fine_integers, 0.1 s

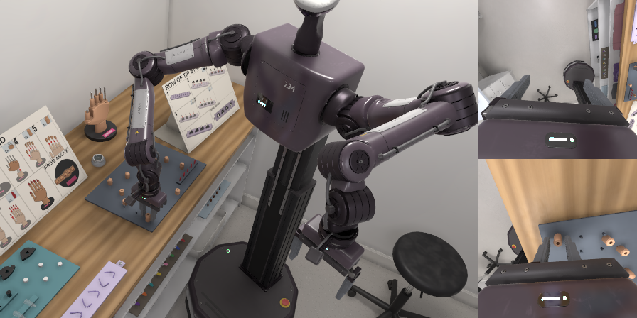R 411 -208 880, 0 0 -100, 28 -96 0, 30. L 473 412 1324, 0 0 -100, 0 -100 0, 110. Base. Camera 1032 569 2064, -60 -44 -66, -69 71 15
41129,-20848,87968,31081,4418,-61,2961,47279,41245,132414,31398,7,-20,11000,0,0,0

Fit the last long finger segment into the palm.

41120,-20878,87744,31097,4406,-26,2961,47258,41249,132417,31401,8,-2,11000,-1,-4,1
